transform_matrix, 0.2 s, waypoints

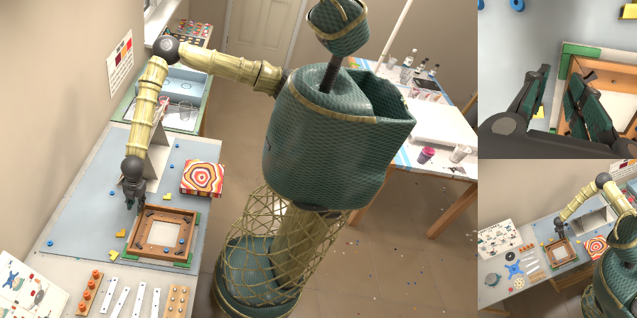R 705 -20 886, 0 0 -100, -91 40 1, 32. Base. Camera 627 905 2067, -25 -69 -68, -97 19 16
matrix: -0.404 -0.915 -0.004 0.705 -0.915 0.404 0.005 -0.020 -0.003 0.006 -1.000 0.886; gripper: 0.032
base: 0.000 0.000 0.000

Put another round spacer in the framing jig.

matrix: -0.407 -0.914 -0.002 0.775 -0.914 0.407 0.002 -0.119 -0.001 0.002 -1.000 0.886; gripper: 0.035
base: 0.000 0.000 -0.001
